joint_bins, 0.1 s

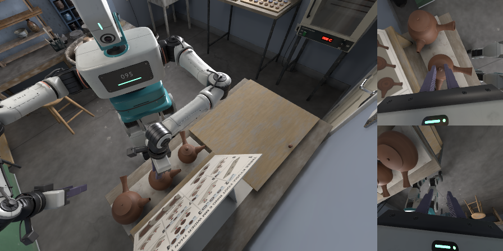R joints 115 44 -124 70 -52 102 37, 450 -327 197, -41 13 -90, -30 -96 -1, 45. L joints 89 17 -83 84 -87 81 -17, 495 -26 153, 4 -27 -96, -99 -11 -1, 27. Torso joints 368. Base. Camera 766 72 836, -53 13 -84, 37 93 -9

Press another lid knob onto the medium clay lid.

128 128 128 128 128 128 128 90 128 128 128 128 128 128 128 53 128 128 128 128
